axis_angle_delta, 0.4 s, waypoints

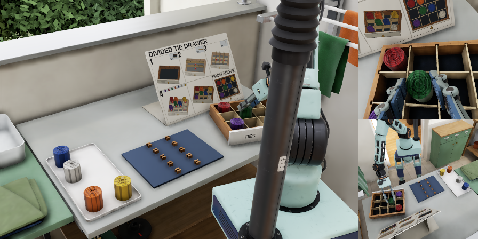R 603 -208 94, 63 13 -76, 21 -98 0, 45. Base. Camera -555 484 816, 81 -29 -51, -33 -94 1

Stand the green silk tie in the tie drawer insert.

position: -0.1 -0.1 -1.8; gripper: 4.2
base: 0.0 0.0 0.0
